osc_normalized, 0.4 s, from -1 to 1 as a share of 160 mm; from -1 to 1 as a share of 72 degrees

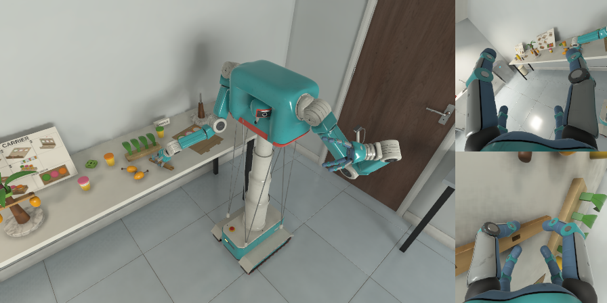R 484 -419 33, 23 -62 -75, -47 -74 48, 50, tips 0 -32 123, 32 0 123, 0 32 123, -32 0 123. L 188 468 522, 72 -69 -14, -66 -73 21, 126, tips 0 73 123, 73 0 123, 0 -73 123, -73 0 123. Base. Camera 978 828 1163, -50 -59 -64, -78 63 2

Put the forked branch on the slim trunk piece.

[-0.002, -0.003, -0.042, 0.000, 0.000, 0.000, 0.59, 0.000, 0.057, -0.021, -0.079, 0.000, -0.030, 0.000, -0.079, -0.030, 0.083, 0.000, -0.027, 0.000, 0.000, 0.000, 0.000, 0.000, 0.000, -1.00, 0.000, 0.000, 0.000, 0.000, 0.000, 0.000, 0.000, 0.000, 0.000, 0.000, 0.000, 0.000, 0.000, 0.000, 0.000]
